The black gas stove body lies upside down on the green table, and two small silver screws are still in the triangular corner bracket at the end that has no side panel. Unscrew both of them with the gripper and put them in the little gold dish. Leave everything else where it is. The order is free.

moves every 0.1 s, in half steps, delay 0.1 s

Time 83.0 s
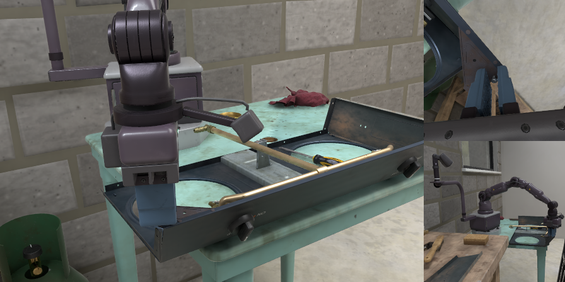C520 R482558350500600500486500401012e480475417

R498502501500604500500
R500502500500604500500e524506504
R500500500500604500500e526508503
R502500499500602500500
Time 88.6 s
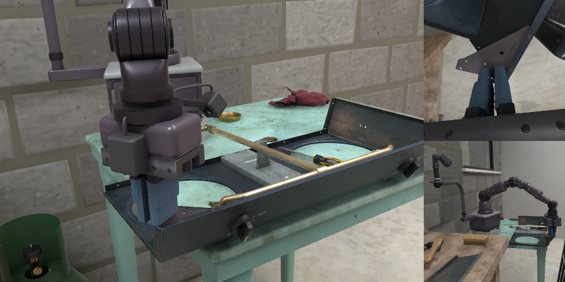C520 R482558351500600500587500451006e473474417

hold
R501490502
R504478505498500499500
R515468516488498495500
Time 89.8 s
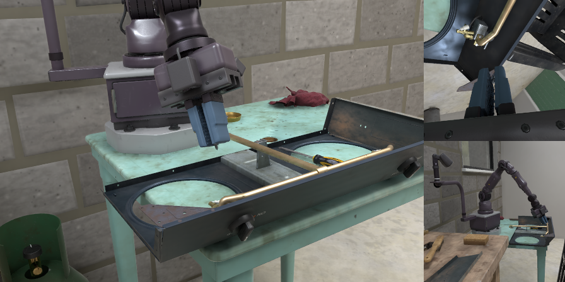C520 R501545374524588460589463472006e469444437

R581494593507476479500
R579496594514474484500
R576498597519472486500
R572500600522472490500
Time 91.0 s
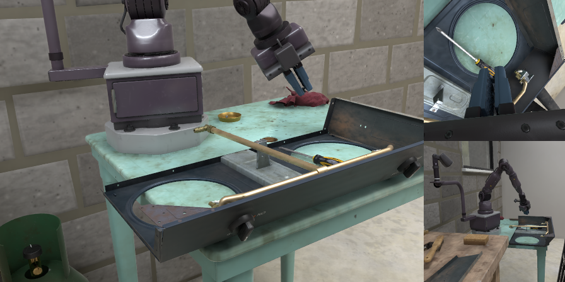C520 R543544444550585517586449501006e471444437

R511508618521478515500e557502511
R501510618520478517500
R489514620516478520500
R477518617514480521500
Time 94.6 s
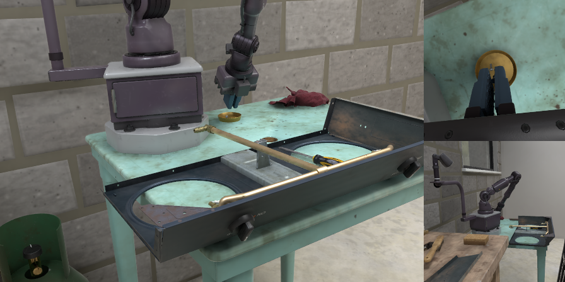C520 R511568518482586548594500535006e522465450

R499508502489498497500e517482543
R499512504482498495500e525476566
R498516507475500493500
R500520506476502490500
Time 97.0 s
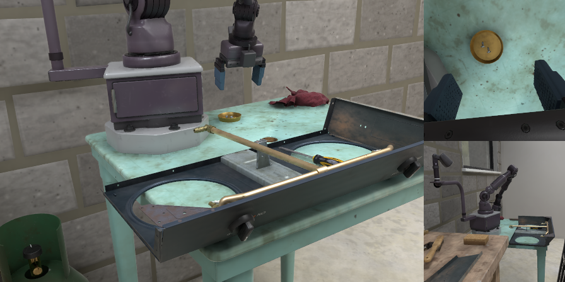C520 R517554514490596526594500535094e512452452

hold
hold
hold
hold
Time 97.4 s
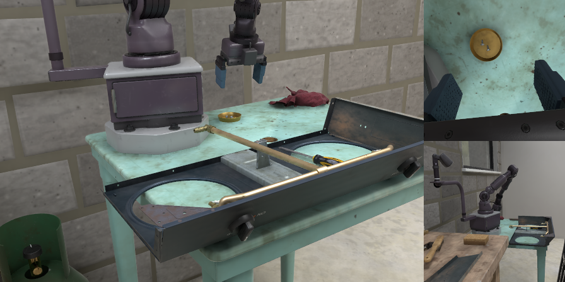C520 R517553513490596526594500535094e511452451

hold
hold
hold
hold
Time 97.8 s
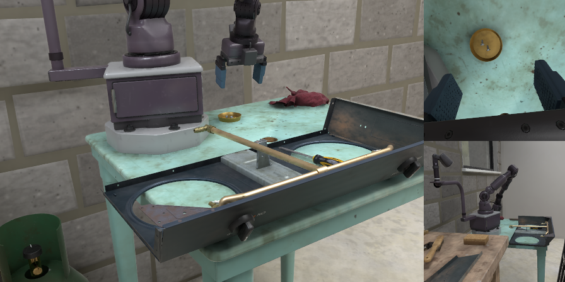C520 R517553514490596526594500535094e511452451

hold
hold
hold
hold
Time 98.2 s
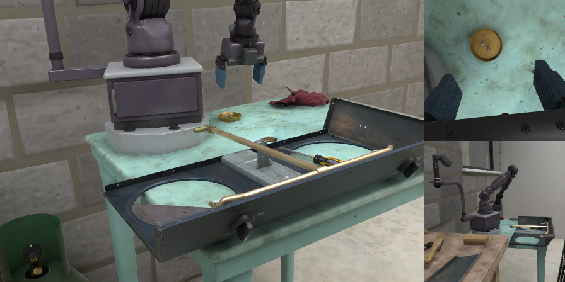C520 R517553514490596526594500535094e511452451

done
